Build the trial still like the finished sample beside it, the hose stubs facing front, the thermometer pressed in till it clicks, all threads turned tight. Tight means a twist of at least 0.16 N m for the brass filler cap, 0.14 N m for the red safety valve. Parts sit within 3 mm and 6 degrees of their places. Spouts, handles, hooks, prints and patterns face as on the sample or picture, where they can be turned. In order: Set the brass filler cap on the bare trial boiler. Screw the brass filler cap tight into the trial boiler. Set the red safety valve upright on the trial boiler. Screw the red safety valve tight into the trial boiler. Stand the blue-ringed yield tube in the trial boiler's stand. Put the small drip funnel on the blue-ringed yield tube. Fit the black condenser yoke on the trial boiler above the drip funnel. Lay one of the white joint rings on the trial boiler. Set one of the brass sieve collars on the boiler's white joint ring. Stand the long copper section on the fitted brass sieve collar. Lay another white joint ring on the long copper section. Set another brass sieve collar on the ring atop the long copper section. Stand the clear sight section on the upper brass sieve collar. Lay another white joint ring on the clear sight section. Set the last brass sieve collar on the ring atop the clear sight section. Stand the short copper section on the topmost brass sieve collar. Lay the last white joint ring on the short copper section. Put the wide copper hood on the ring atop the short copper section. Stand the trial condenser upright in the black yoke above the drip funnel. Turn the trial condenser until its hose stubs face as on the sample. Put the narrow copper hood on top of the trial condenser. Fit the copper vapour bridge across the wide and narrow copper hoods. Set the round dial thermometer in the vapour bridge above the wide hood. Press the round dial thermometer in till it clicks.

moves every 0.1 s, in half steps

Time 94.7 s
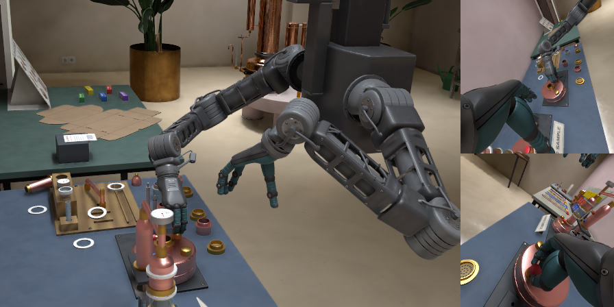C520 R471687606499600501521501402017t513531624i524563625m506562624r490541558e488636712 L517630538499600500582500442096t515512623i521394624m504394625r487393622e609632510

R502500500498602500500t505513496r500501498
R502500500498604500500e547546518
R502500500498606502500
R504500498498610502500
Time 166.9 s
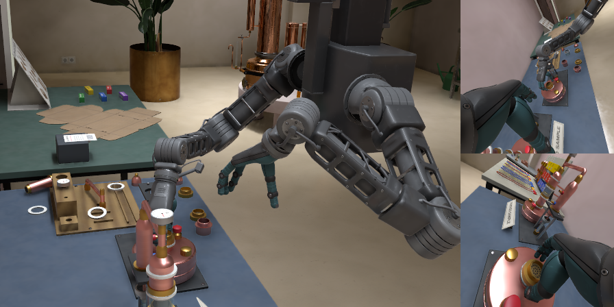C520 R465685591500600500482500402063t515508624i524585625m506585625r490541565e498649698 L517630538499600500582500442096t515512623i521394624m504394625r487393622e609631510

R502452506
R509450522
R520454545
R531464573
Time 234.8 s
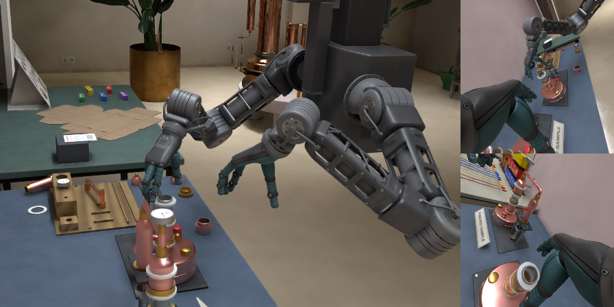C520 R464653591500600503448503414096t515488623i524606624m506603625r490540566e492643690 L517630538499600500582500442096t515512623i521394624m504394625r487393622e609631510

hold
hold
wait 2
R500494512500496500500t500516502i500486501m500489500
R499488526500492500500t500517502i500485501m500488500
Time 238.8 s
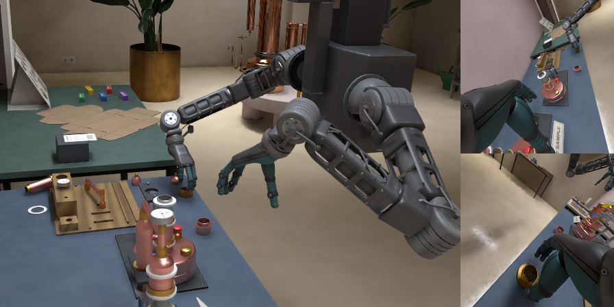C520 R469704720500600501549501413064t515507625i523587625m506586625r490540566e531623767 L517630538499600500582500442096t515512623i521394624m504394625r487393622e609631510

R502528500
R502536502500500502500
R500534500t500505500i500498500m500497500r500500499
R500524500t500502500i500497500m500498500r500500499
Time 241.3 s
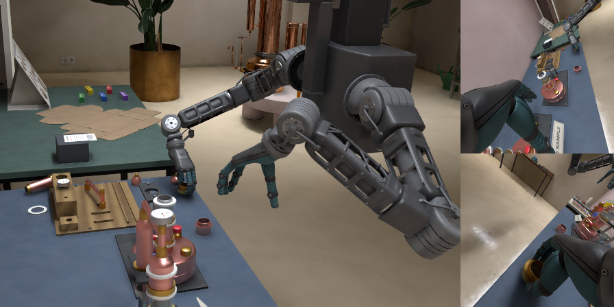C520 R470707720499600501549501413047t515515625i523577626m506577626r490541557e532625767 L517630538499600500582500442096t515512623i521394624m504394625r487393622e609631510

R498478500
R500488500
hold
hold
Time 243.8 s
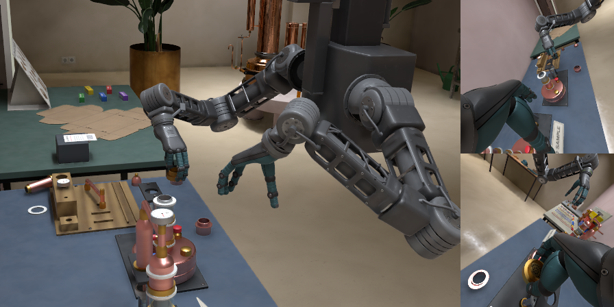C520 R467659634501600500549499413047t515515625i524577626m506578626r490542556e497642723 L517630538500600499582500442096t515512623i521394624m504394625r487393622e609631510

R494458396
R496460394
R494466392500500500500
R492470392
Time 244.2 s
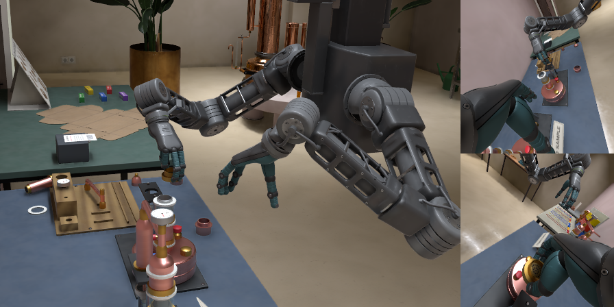C520 R466651612501600500549499413047t515515625i524577626m506578626r490542556e489639703 L517630538500600499582500442096t515512623i521394624m504394625r487393622e609631510

R492480398
R493486410
R494494434
R494496458
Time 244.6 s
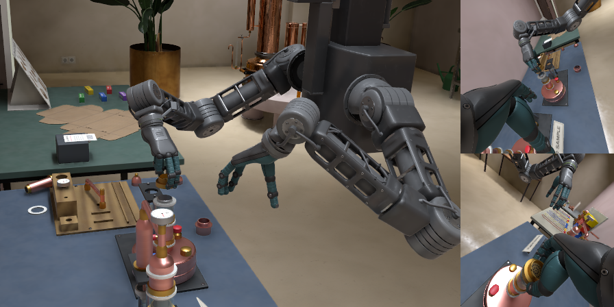C520 R465648594501600500549499413047t514515625i524577626m506578626r490542556e485634686 L517630538500600499582500442096t515512623i521394624m504394625r487393622e609631510

R495500482
R498500494
hold
hold
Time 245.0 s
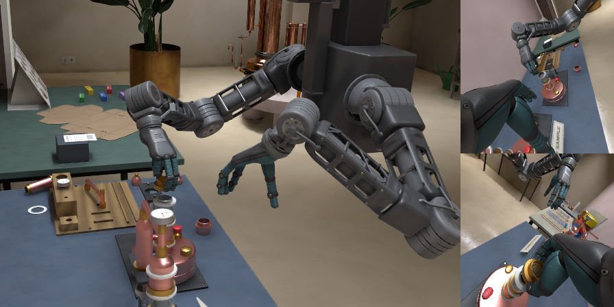C520 R464648591501600500549499413047t514515625i524577626m506578626r490542556e485633684 L517630538499600500582500442096t515512623i521394624m504394625r487393622e609631510

R502508500
R502520500
R502528500
R500530500
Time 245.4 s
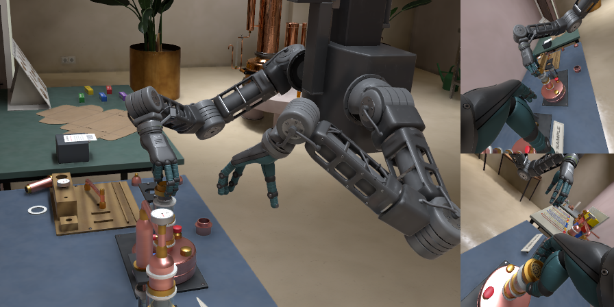C520 R465652591501600500549499413047t514515625i524577626m506578626r490542556e486635685 L517630538499600500582500442096t515512623i521394624m504394625r487393622e609631510

R500524500
R500520500
R500516500
R500514500
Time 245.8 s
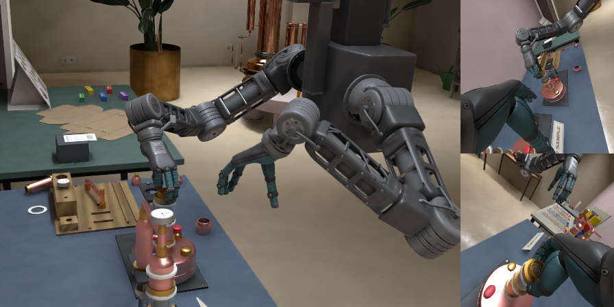C520 R465656591501600500549499413047t514515625i524577626m506578626r490542556e487636686 L517630538499600500582500442096t515512623i521394624m504394625r487393622e609631510

R500508500
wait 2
Rt501509499i500495499m500495499
Rt501500500i500499500m500499500
Rt500498500i500502500m500502500
Rt500497500i500505500m500505500
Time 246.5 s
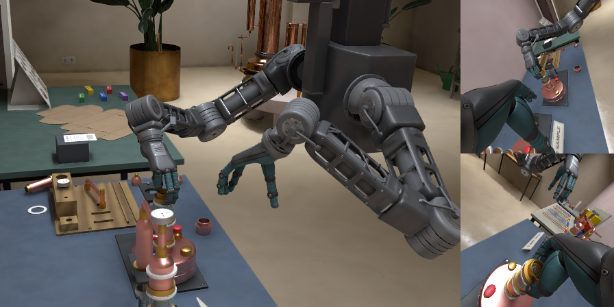C520 R465657591501600500549499413050t515513625i524578626m506578626r490542556e488637686 L517630538499600500582500442096t515512623i521394624m504394625r487393622e609631510

Rt500493500i500509500m500508500r500499502
Rt500494500i500507500r500499505
Rt500497500i500503500m500503500r500498507
hold
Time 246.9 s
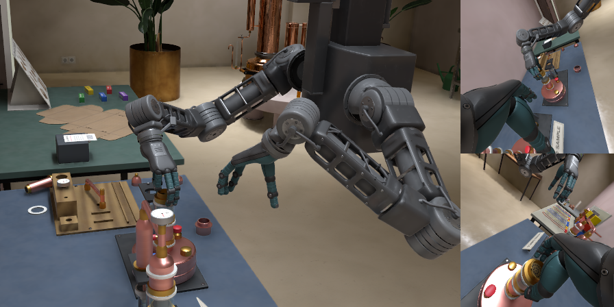C520 R465657591501600500549499413064t515507625i524586626m506586626r490541561e488637686 L517630538499600500582500442096t515512623i521394624m504394625r487393622e609631510

R500494500t500501500r500499505
R500484500r500500503
R502470500t501500500i500501500m500501500
R504460502t500499500
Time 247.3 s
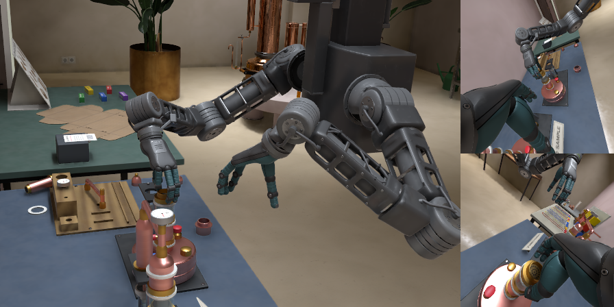C520 R465654591501600500549499413063t515508625i524586626m506586626r490540566e487636685 L517630538499600500582500442096t515512623i521394624m504394625r487393622e609631510

R512464510
R529480523
R545506540
R556532558
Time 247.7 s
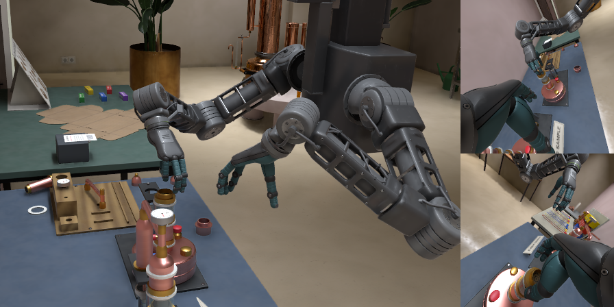C520 R470650595501600499549499413065t515507625i524587626m506587626r490540566e487637690 L517630538499600500582500442096t515512623i521394624m504394625r487393622e609631510

R555552568
R547564574
R535570575
R525576575502500500500
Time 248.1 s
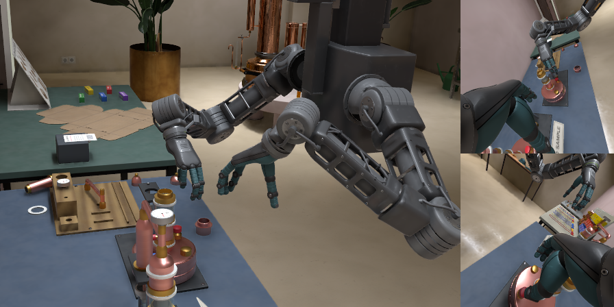C520 R480662610501600499549499413065t515507625i524587626m506587626r490540566e495646707 L517630538499600500582500442096t515512623i521394624m504394625r487393622e609632510

R517578575
R513578578
R511576580500500500500
R511574582
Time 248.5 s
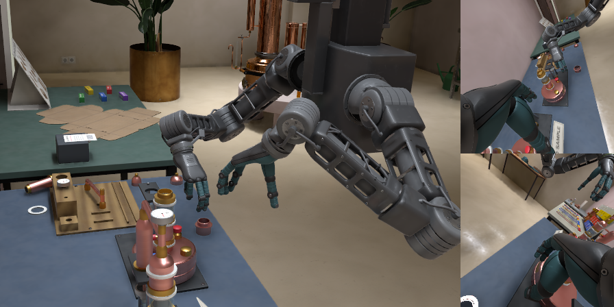C520 R483678626500600500549500413065t515507625i524587626m506587626r490540566e504649724 L517630538499600500582500442096t515512623i521394624m504394625r487393622e609632510

R513572584
R515570584
R517564581
R517556575
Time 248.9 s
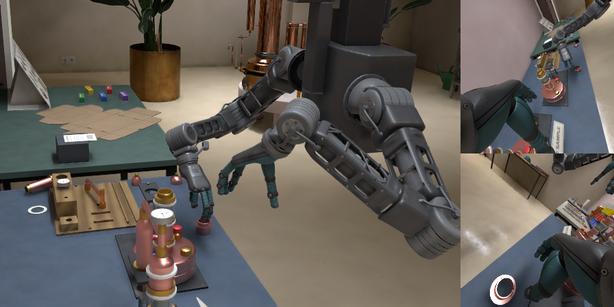C520 R486692643500600500549500413065t515507625i524587626m506587626r490540566e514646740 L517630538499600500582500442096t515512623i521394624m504394625r487393622e609632510

R516544559
R511530540
R507516522
hold
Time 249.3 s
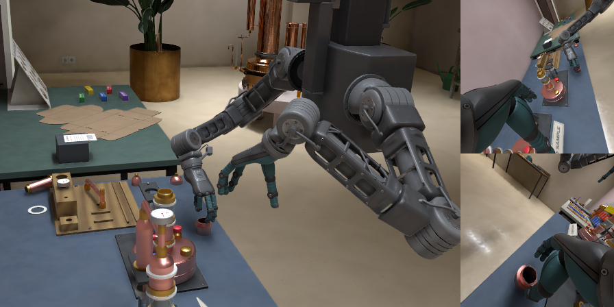C520 R488699652500600500549500413065t515507625i524587626m506587626r490540566e519643747 L517630538499600500582500442096t515512623i521394624m504394625r487393622e609631510

hold
hold
R500512500
R498526500500500502500
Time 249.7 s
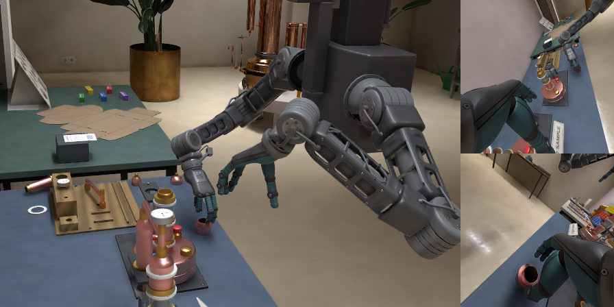C520 R488700653500600500549500413065t515507625i524587626m506587626r490540566e519643748 L517630538499600500582500442096t515512623i521394624m504394625r487393622e609631510

R500542500
R500548500t500503500i500497500m500497500
R500542500
R498532500t500501500i500501500m500499500
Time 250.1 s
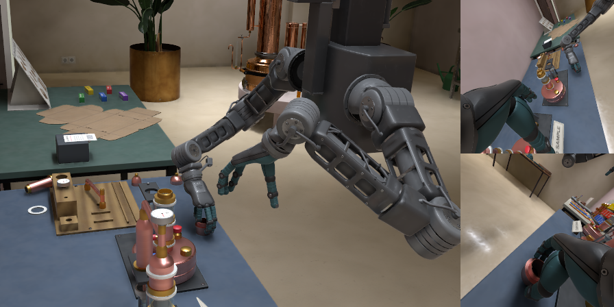C520 R488709653499600500549500413060t515509625i524584626m506584626r490540566e521646746 L517630538499600500582500442096t515512623i521394624m504394625r487393622e609631510

R498518500t500507500i500498500m500496499r500500499
Rt500503500i500499500m500498500r500500501
R500500500t501509499i500495499m500495499r500500498
Rt500504500m500495500r500500501
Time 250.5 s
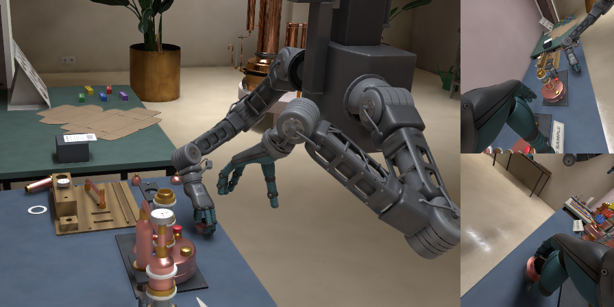C520 R488711653499600500549500413050t515516624i524581625m506580625r490540565e521646745 L517630538499600500582500442096t515512623i521394624m504394625r487393622e609631510

Rt500504500i500495500
Rt500503500i500495500m500496500
Rt500503500i500495500m501495500
Rt500499500i500495500
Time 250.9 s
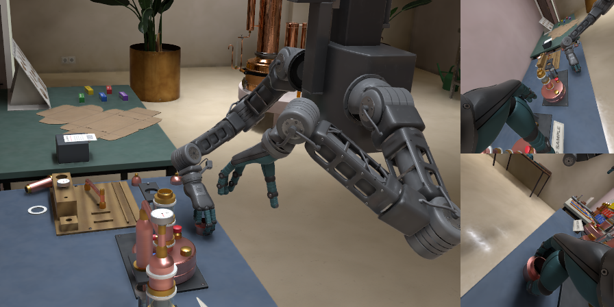C520 R488711653499600500549501413043t515518624i524576625m506575625r490540566e521646745 L517630538499600500582500442096t515512623i521394624m504394625r487393622e609631510

Rt500501500i500499500m501500500
Rt500508499i500498500m500498499r500500499
Rt501516497i499496499m499496498r500500497
Rt501518496i499493499m499493498
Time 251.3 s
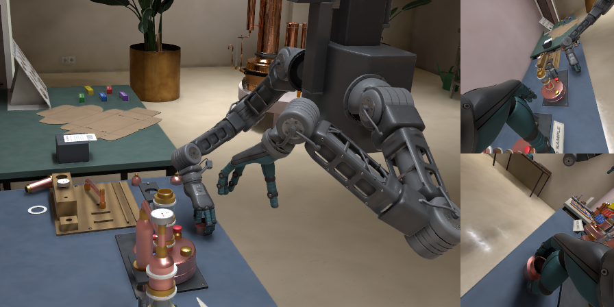C520 R488711653499600500549501413041t515520624i524576625m506575625r490540564e521646745 L517630538499600500582500442096t515512623i521394624m504394625r487393622e609631510

Rt501516497i499492499r500500497
Rt501516497i499490498m500491498r500500497
Rr500500497
Rr500500497
Ri499491499r500500497
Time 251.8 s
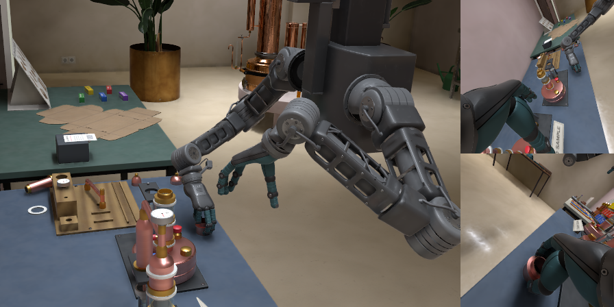C520 R488711653499600500549501413040t515520624i524575625m506574625r490540560e521646745 L517630538499600500582500442096t515512623i521394624m504394625r487393622e609631510

R500498500
R500492500r500501498
R500484500
R500474500
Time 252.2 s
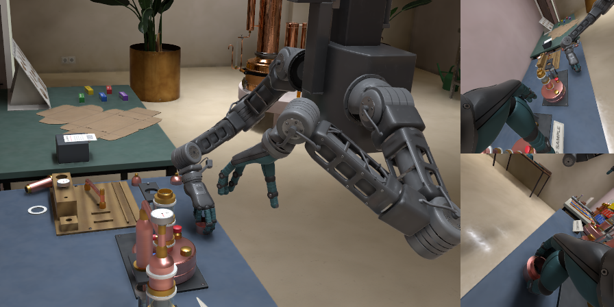C520 R488709653499600500549501413040t515520624i524575625m506574625r490541557e521646746 L517630538499600500582500442096t515512623i521394624m504394625r487393622e609631510

R500466500r500501499
R500468500
R500476500
Rr500501499
